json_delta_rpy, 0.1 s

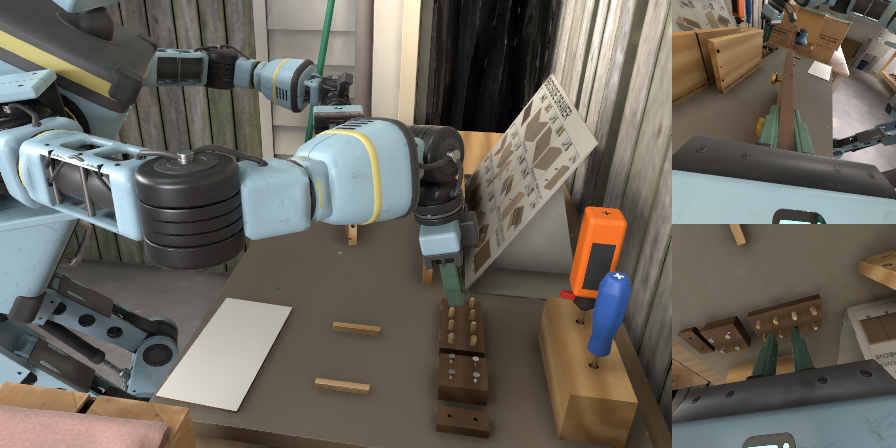R 622 -400 99, 24 -9 -97, 39 92 1, 20. L 572 123 137, -12 -96 -27, -99 12 0, 15. Base. Camera 328 -1016 551, 18 87 -46, 98 -20 0

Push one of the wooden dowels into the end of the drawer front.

{"left": {"position": {"x": -1.2, "y": 0.4, "z": 0.0}, "grip": 0.00}, "base": {"forward": 1.3, "left": -2.0, "turn_left": 0.1}}
